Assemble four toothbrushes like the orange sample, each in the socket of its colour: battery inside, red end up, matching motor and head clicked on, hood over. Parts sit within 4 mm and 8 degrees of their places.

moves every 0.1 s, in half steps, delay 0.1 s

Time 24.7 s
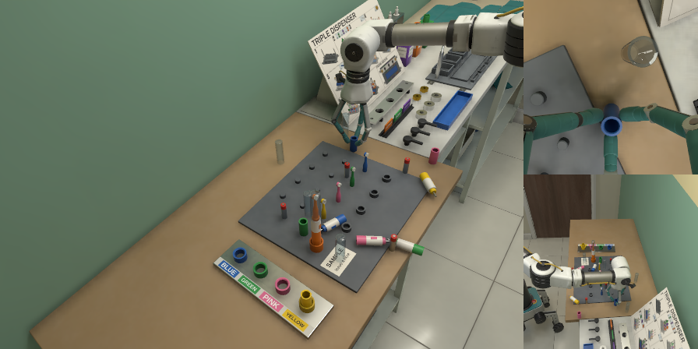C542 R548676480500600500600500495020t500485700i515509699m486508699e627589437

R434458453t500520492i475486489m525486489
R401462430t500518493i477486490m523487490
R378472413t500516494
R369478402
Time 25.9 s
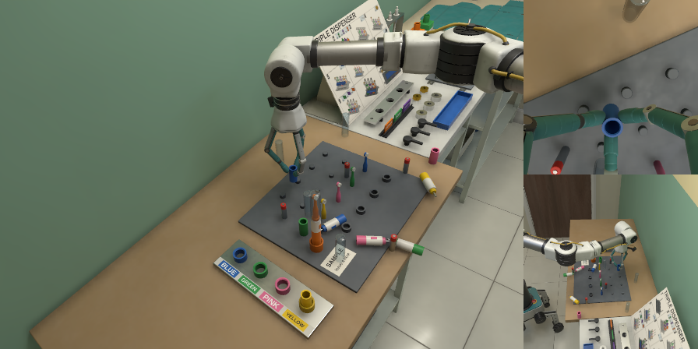C542 R499666438500600500600500494016t500488698i513508698m487508698e588590427

R403482364
R410482360
R416484357m524487489
R422486355
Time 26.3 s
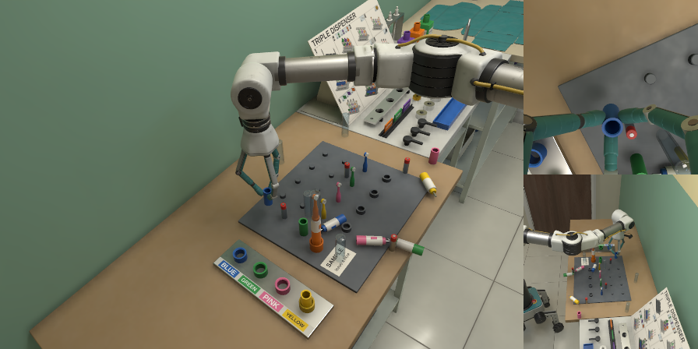C542 R482664416499600500600501494016t500488698i513508698m487508698e572589417

R431490364
R440498377i476486489
R457510407
R471520433
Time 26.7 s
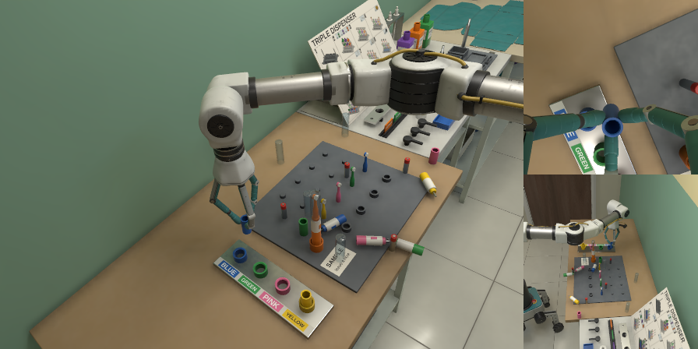C542 R470663394500600500600500494016t500488698i513508698m487508698e559589404

R486520464500502500500
hold
R501502494
hold
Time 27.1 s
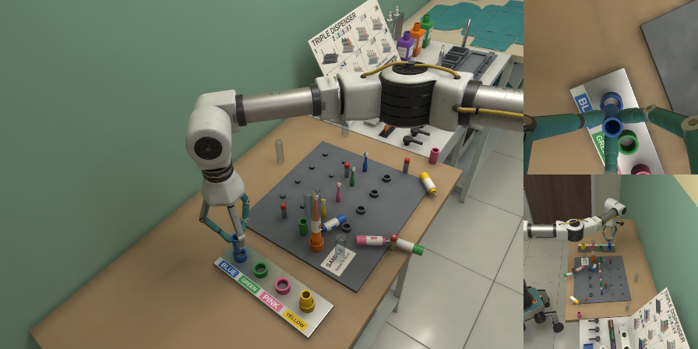C542 R466666385500600500600500493016t500488698i513508698m487508698e555591399

Ri475485489m525486489
hold
R502504498
R500514500502500498500
R500524502
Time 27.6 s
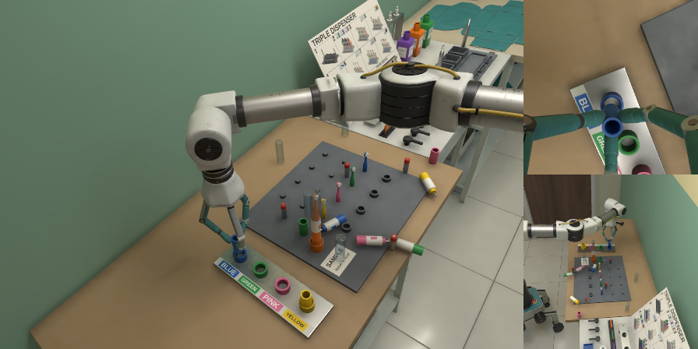C542 R466666385500600500600500493015t500487698i513508698m487508698e555591399

R498526500
R500528498502500498500
R502528498
R502524498502500500500
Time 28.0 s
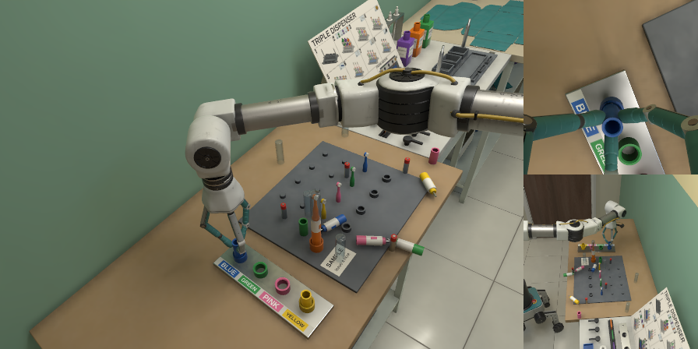C542 R465671386501600501600499493015t500487698i513508698m487508698e554593397

R502514498
hold
hold
hold
R502498498500502500500t500508497i487493495m513493495
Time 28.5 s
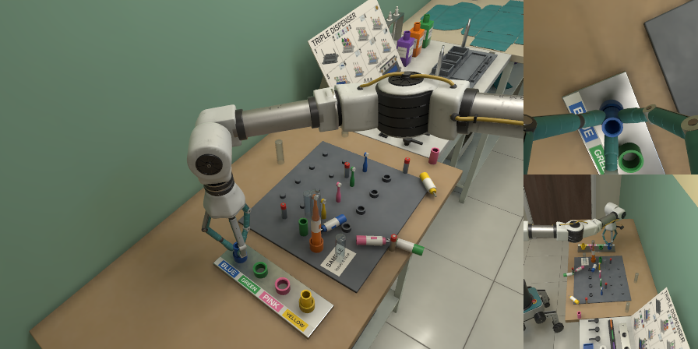C542 R465674386501600502600499493015t500487698i513508698m487508698e554594396

R502498498500504500500t500499500i500500501m500500501
Ri501500500m499500500
Rt500499500i501501500m499501500
Rt500499500i501501499m499501499
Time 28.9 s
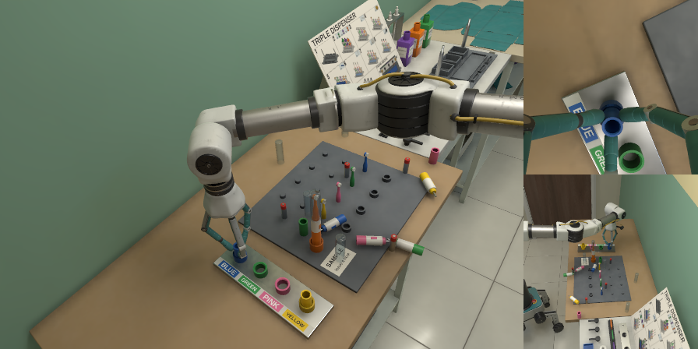C542 R465674386501600501600499491020t500486698i515509699m486509699e554594396

R502492498t500498500i502501500m498501500
R502468498t500494500i504502500m495502500
R508440503500502500500t500493501
R530412519500504500500i503501501m497502501
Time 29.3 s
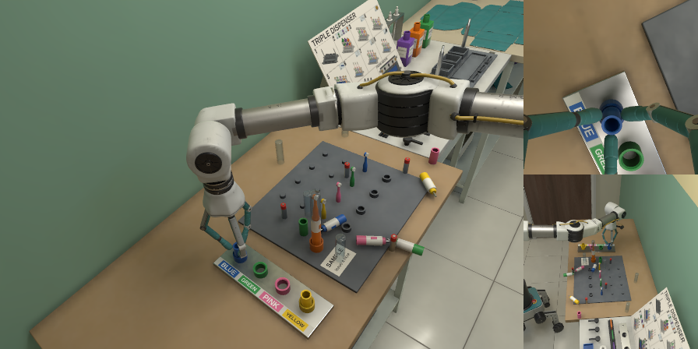C542 R465672386501600501600499491027t500481698i517511699m482510699e554594396

R558400542500506500500
R589416569500506500500t500499500i501500500
R610442589500506500500
R623472599500506500500
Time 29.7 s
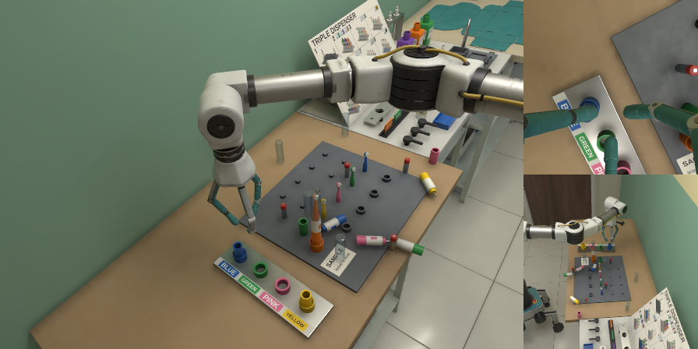C542 R475658394500600502599500488033t500477699i519511699m480512700e561587406

R629488599498506500500
R635498596498506500500
R637500592498508498500
R640502588500508498500
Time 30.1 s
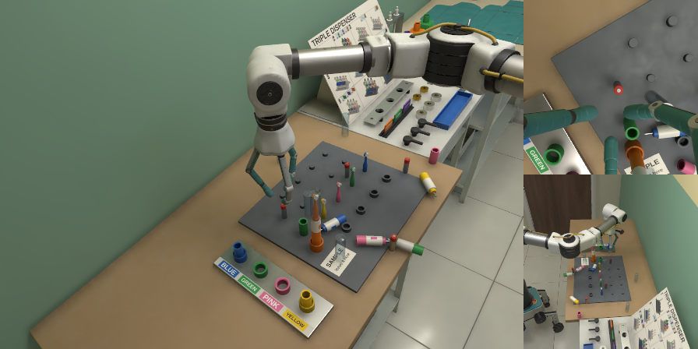C542 R495656411500600501599501485033t500477699i520511699m480512700e581587423

R640500584500508498500
R642500583500506500500m499500500
R645500579498506500500
R647500577498506500500
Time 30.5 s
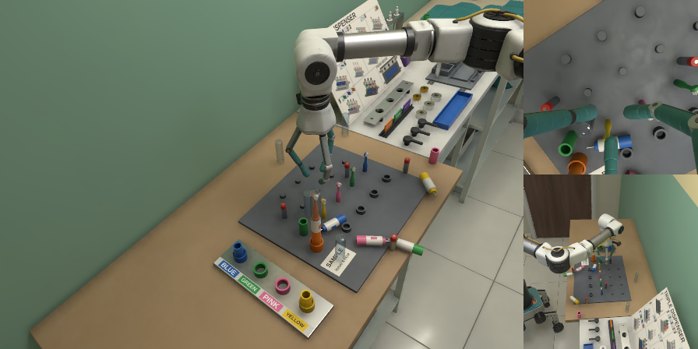C542 R519657426500600501598501480033t500477699i520511699m480512700e605587433

R647500573500506498500
R650500569500508498500
R650500565
R652500564498508500500
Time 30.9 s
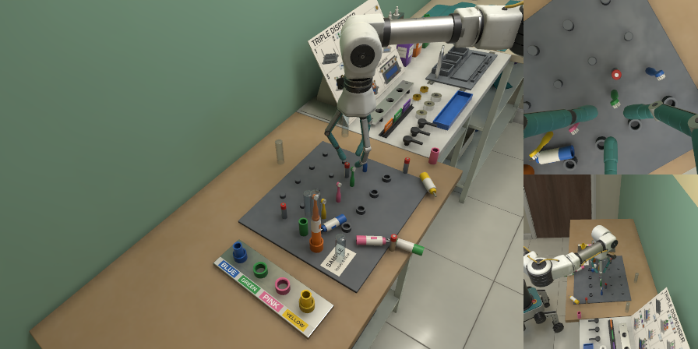C542 R543657439500600501597500477034t500477699i520511699m479512700e629585437

R655500560
R657500554500508500500
R658502550500506500500e636478463
R658506546500508500500
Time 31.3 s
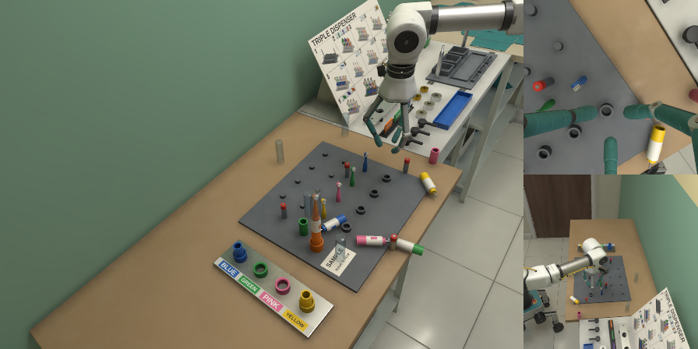C542 R568658449500600500596501473034t500477699i520511699m479512700e654581435

R655514542
R639530536498506498500
R618544528498506498500
R578554520e543496476
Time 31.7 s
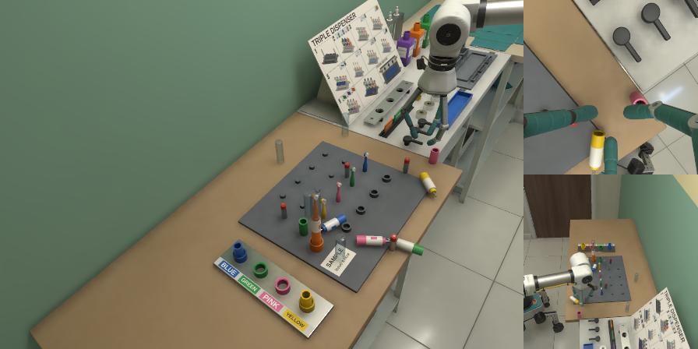C542 R593661457499600500595500470034t500477699i520511699m479512700e675577427

R547554511500504500500
R522536504
hold
R502504498
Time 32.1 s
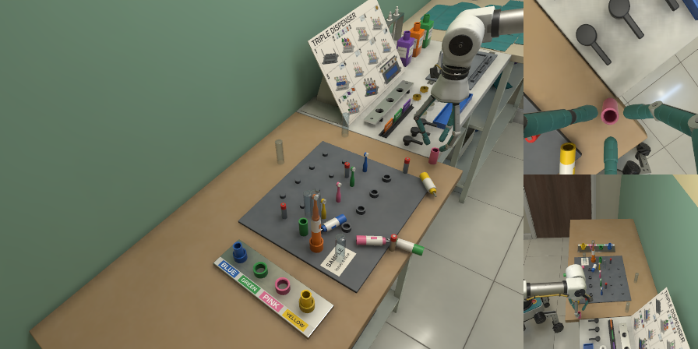C542 R601669459500600499595500468034t500477699i520511699m479512700e681576424

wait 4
R498496498
hold
hold
hold
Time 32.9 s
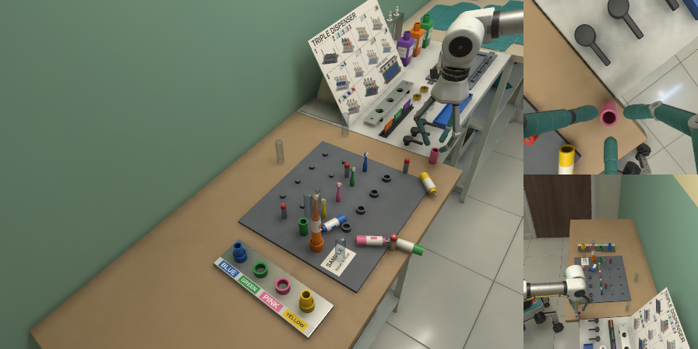C542 R601670459500600500595500467034t500477699i520511699m479512700e681576424

hold
R499512494
R499526492502500500500
R499536492
R499534494
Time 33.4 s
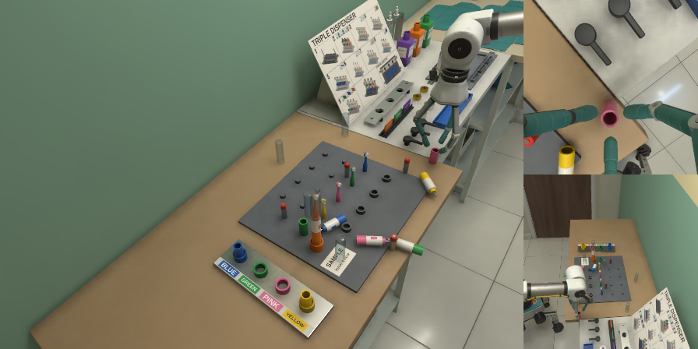C542 R601671459500600500595500467034t500477699i520511699m479512700e681576424

R500522496
R500510498
hold
hold
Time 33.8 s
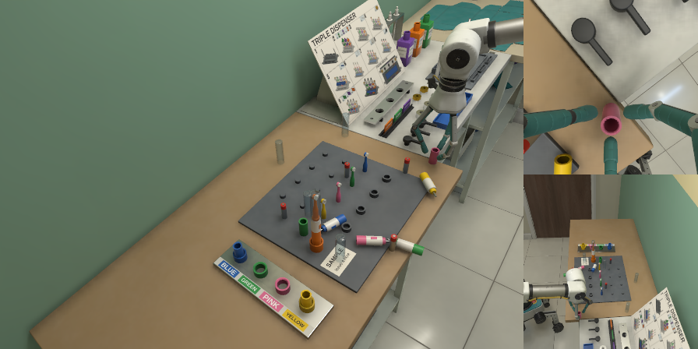C542 R600676459500600500595500467034t500477699i520511699m479512700e680576425

hold
R500498496500504500500t500504501i496498501m505497500
hold
R500498496500504500500t500504500i496498500m505497500
Rm502499499
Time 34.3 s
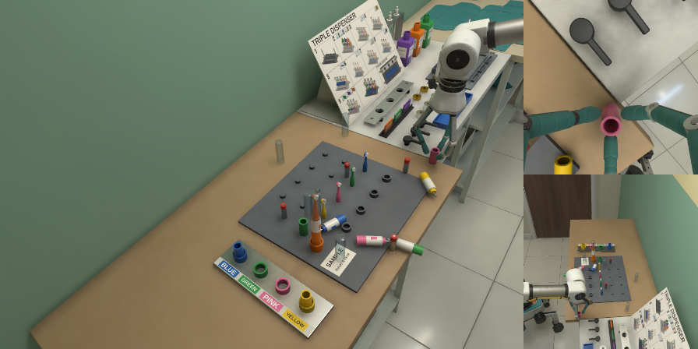C542 R600677459500600500594500466025t500481700i516510700m484509700e680576425

Rt500510497i488493496m511493496
R500492496t500502500i498499500m502499500
R499472490t500505498i493496497m507496498
R496450476t500516494i480488491m521489491e509502495
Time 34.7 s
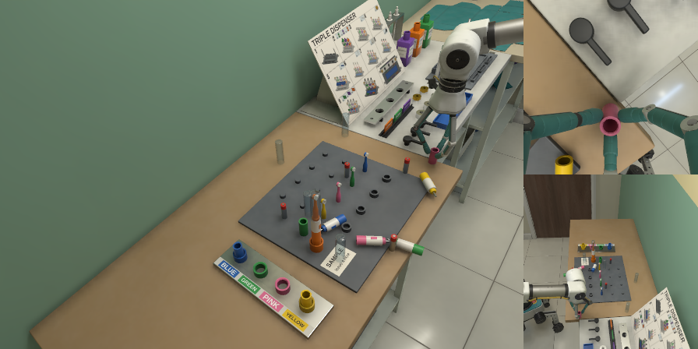C542 R600676458500600500594500465019t500484699i513508699m486508699e680576425

R486438438t500525490i468481484m532482484e517498490
R476440397t500522491i471483485m530483485e517498490
R470456362e507498495
R465470346t500521492i471483486m529483486e496500502
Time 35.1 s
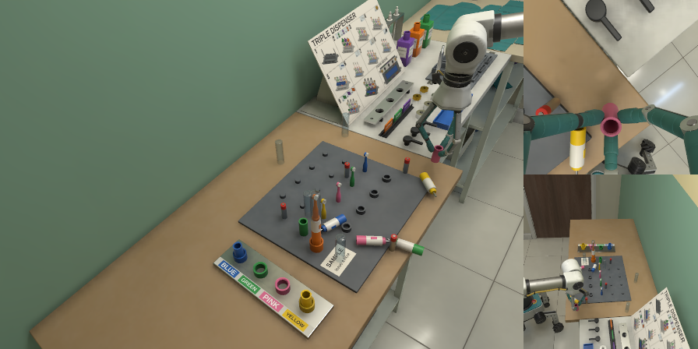C542 R598667448499600501594501465015t500486697i512507698m488507698e682576423

R460482341t500522492i470482485m530482485e485502511
R454490343i469482484m531482484e462506522
R443492346e440512534
R433494350e413520546
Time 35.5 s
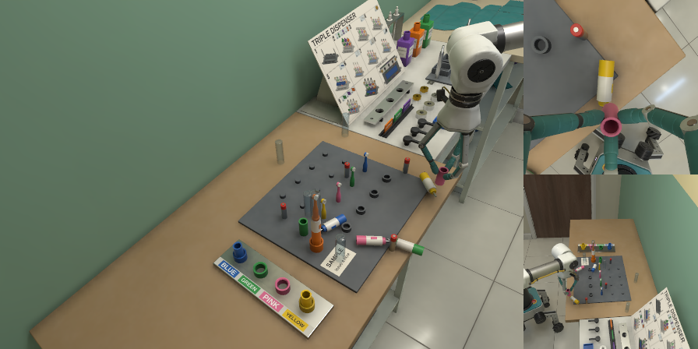C542 R591665422500600501594501465015t500486698i512508698m488507698e680576424

R420494357e386524551
R409494364
R398492371
R390492378t500521492i470482485
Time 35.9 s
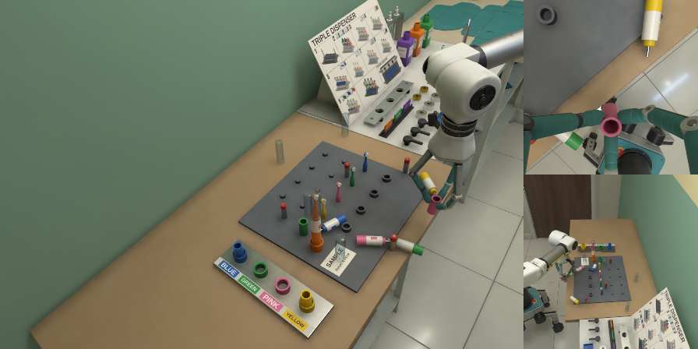C542 R578664399500600501594501465015t500486697i512508698m488507698e662580433

R381492385498498500500
R376492395e309530505
R367492404e312520489
R362492414500500502500e325516476
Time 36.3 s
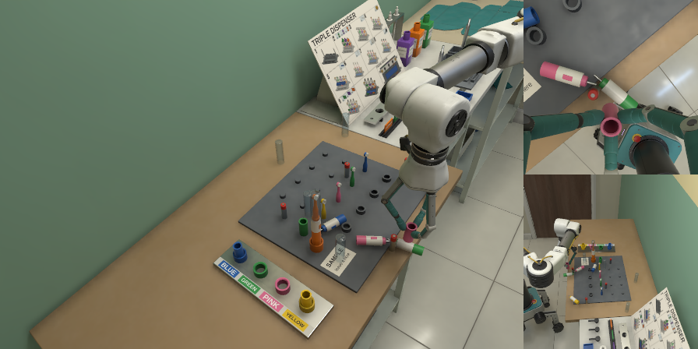C542 R558663381501600500594499466015t500486697i512507698m488507698e630587437

R355492427
R351492439
R346492452
R343492464
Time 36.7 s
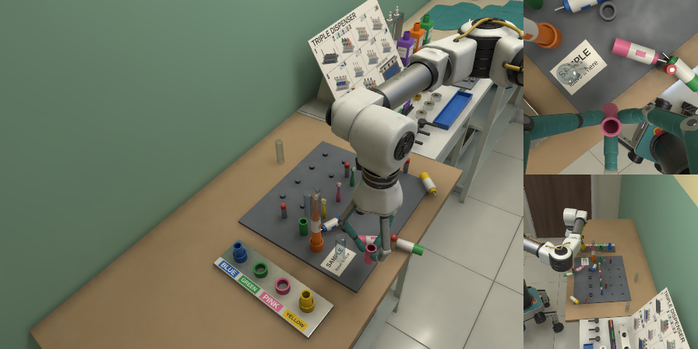C542 R534662369501600500594500466015t500486697i512507698m488507698e600589432

R342494474
R343498482
R355504485e402498434
R370508489
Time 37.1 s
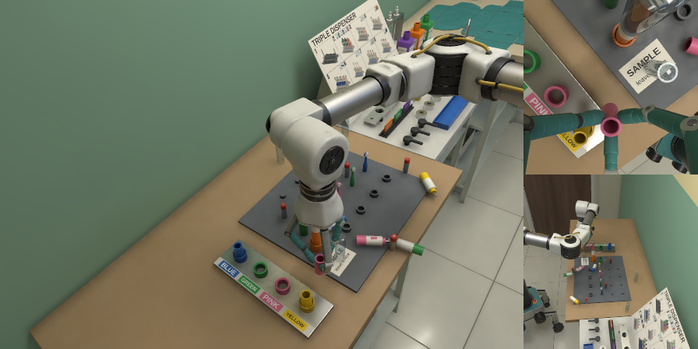C542 R508662365501600500594499466015t500486697i512507698m488507698e579591421

R402516492
R432522495
R464520496
R484510498500498502500
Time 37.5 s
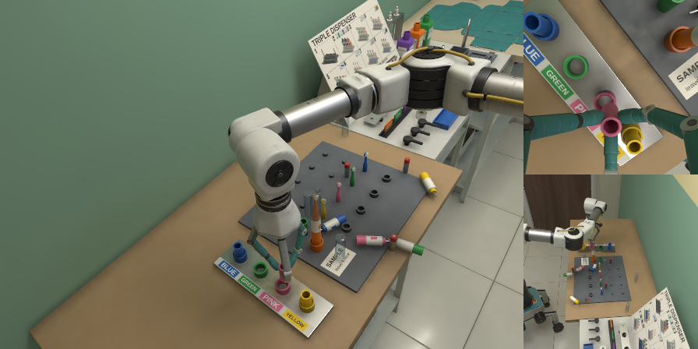C542 R491665363501600500594499466015t500486697i512507698m488507698e567591412

hold
R502498498
R502498498502500502500
hold
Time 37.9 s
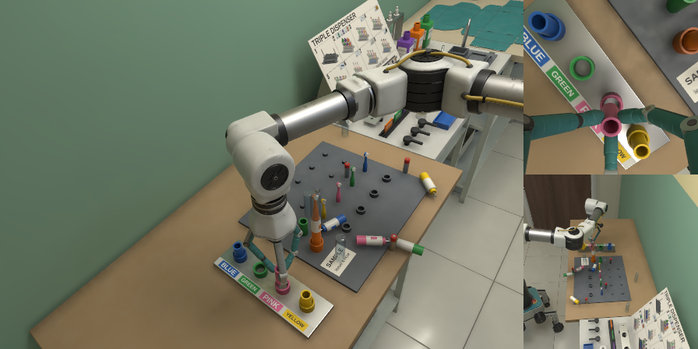C542 R490666363500600500594500467015t500486697i512507698m488507698e566592411

hold
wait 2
Ri469482484m532482483
R504496496
hold
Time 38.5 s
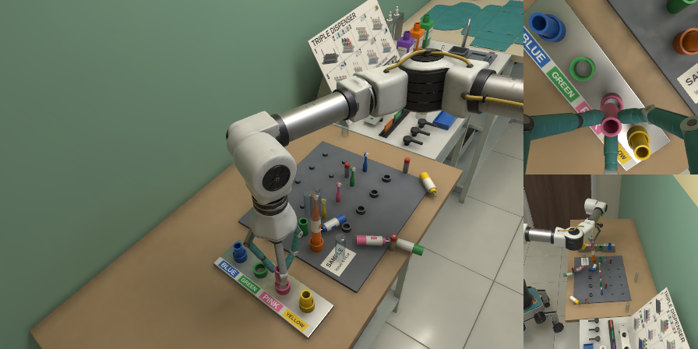C542 R490666364499600500594501467015t500486697i512507698m488507698e566592411

hold
hold
hold
R502510500500500498500
R502520500500500496500
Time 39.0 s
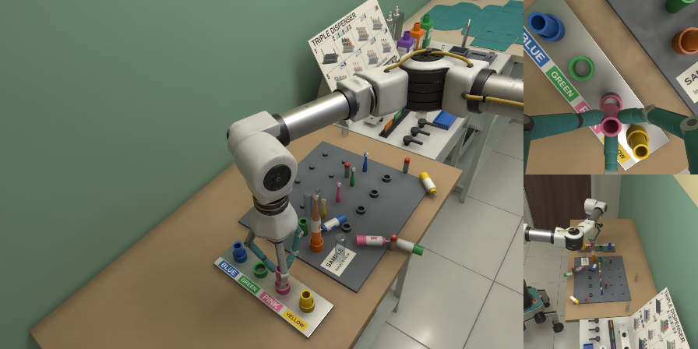C542 R490666363499600500594501467015t500486697i512507698m488507698e566592411

R500528500
R500528500
R500528500
R502528498
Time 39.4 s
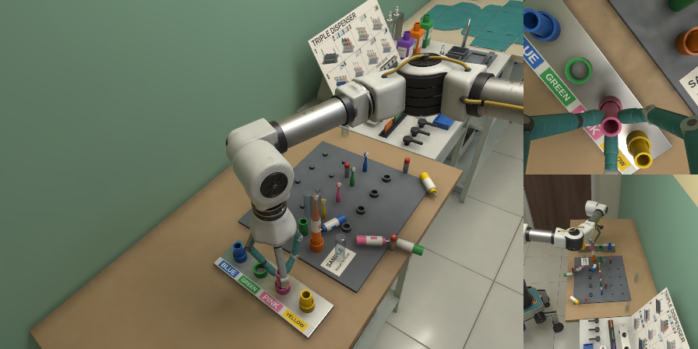C542 R490670364501600500594499467015t500486697i512507698m488507698e565593410

R502520498
hold
Ri468483484m532481483
hold
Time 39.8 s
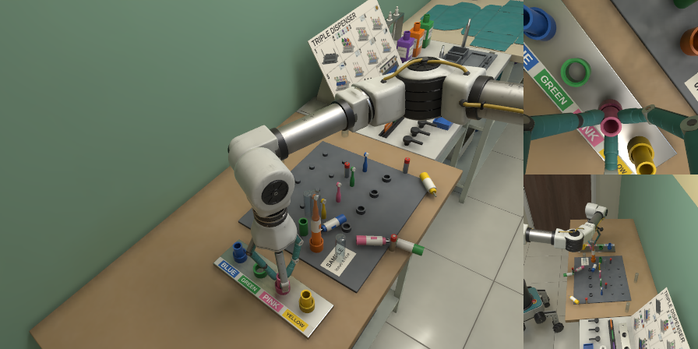C542 R490674364501600500594499467015t500486697i512507698m488507698e566595410

hold
R502498496500502500500t500511497i483491493m517490493
R502498496500504500500t500499500i500499500m501500500
Ri501500500m500501500
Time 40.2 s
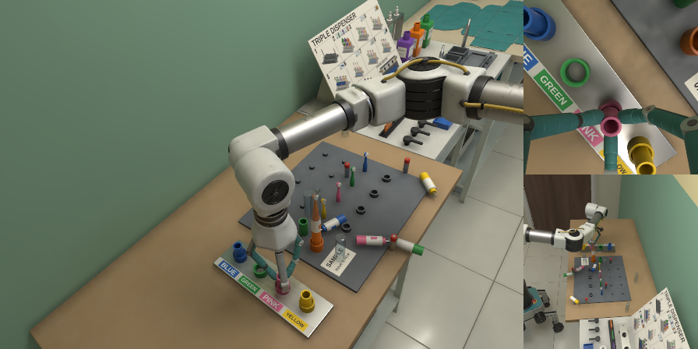C542 R490674364501600500594499466016t500485698i512508698m488507698e566595410

Rt500499500i501501500m499501500
Rt500499500i501501500m499501500
R500494498t500498500i502501500m498501500
R500474498500502500500t500496500i503502500m497502500
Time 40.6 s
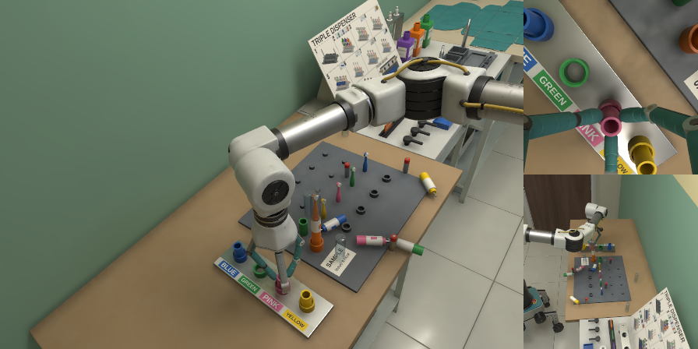C542 R490674364501600500594499465021t500483698i514509699m486509699e566595410

R500450504498504500500i504502500m496502500
R491434531498508498500t500497501i504502500m496502500
R481434564496514496500t500497501
R482460603497518492500
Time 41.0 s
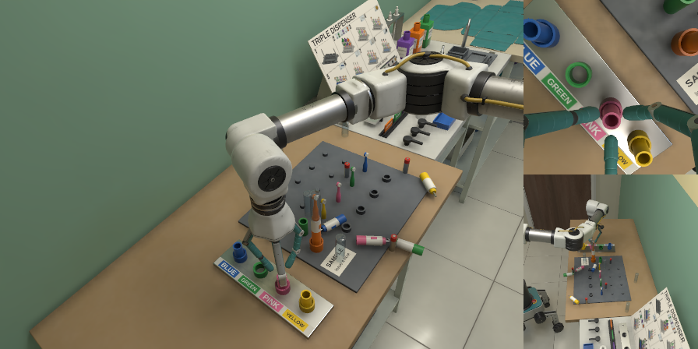C542 R490667366502600499593498463030t500479699i519511699m481511699e566593411

R492486624495520491500m499500501
R523510631495520491500i501500501
R552518624495518493500
R574516602497516494500
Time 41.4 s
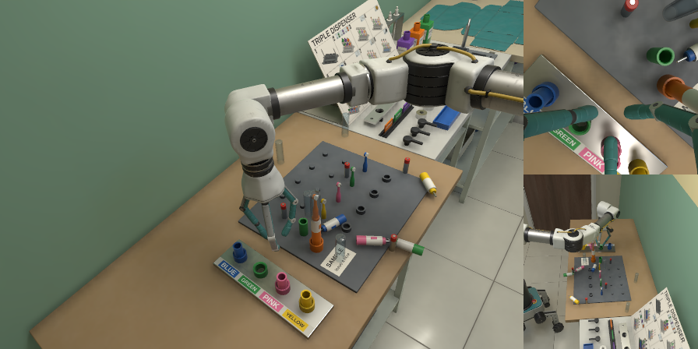C542 R489665386507600496588492453033t500477699i520512700m480512700e569591414

R581512578499514494500t500499501
R571510553498512496500
R557506534498510496500
R534502518
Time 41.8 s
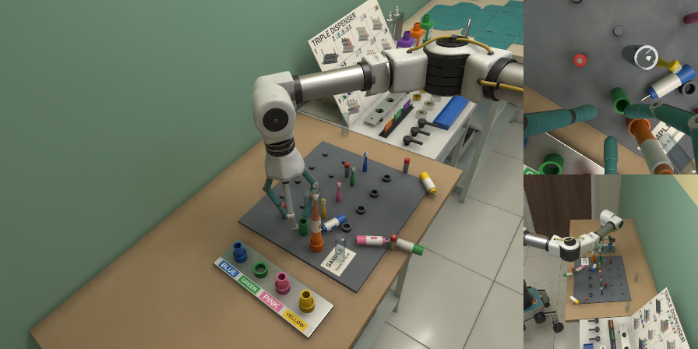C542 R502667399509599493583489446034t500476700i520512700m480511700e581592423

hold
hold
R502498498
hold
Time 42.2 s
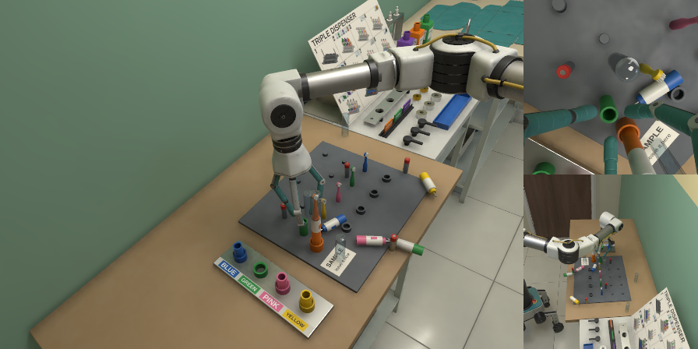C542 R505668401510599493582488444034t500476700i520512700m480511700e585592425

hold
R502512498502500500500
R502526498
R502536496
R502534496
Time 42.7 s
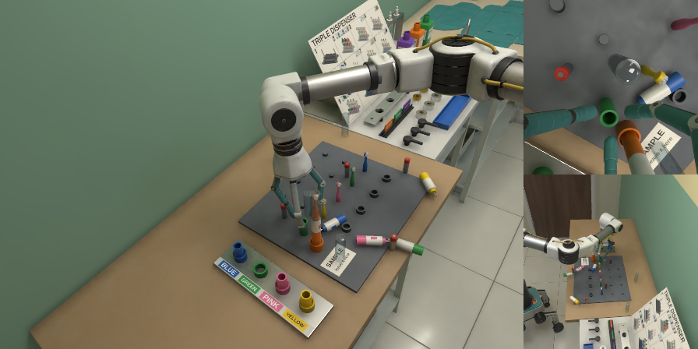C542 R505670401510599493582488444034t500476700i520512700m480511700e585593425

R502522498
R502510498
hold
hold
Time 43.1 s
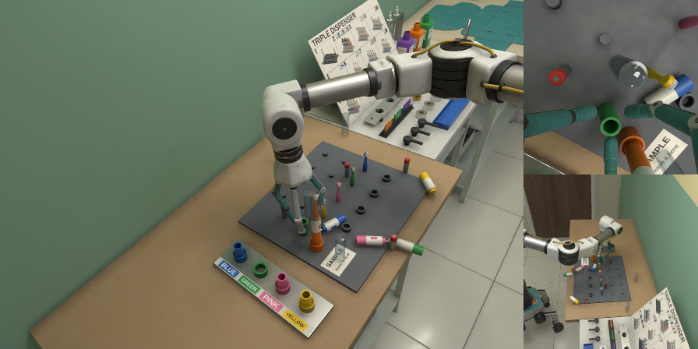C542 R505674401510599493582488444034t500476700i520512700m480511700e585595424

hold
R500498496500498500500t500504500i497498500m503498500
R500498496500496500500t500506500i495497500m505497500
Rt500506500i495497500m505497500
R500496496t500505500i495497500m505498500
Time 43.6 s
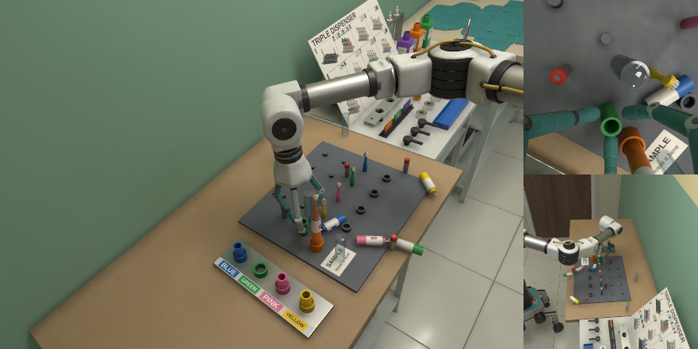C542 R505675401510599493583488445026t500481700i517510700m484509700e585595424

Rt500510497i489494496m511494496
R500492496502498500500t500502500i498499500m502499500
R497476492502494500500t500505498i494496498m506497498
R488458483500488500500t500508497i489493496m511494496
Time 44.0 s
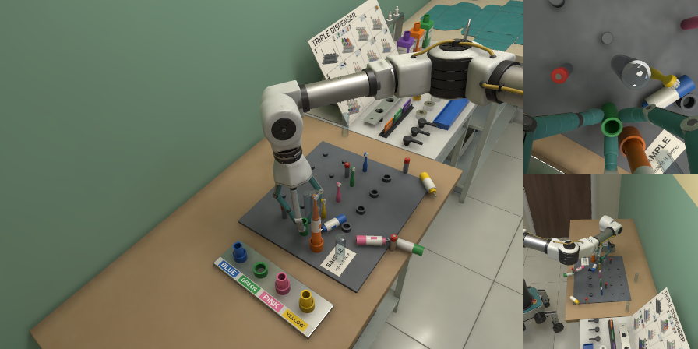C542 R504674401510599494583488446019t500485700i514508700m486508700e585595424

R462448458500474500500i490494496m510494496
R435452431500462500500t500506498i492495497m508495497
R413466409502452500500i491494497m509494497
R404478400502450500500t500507498i489493496m511494496
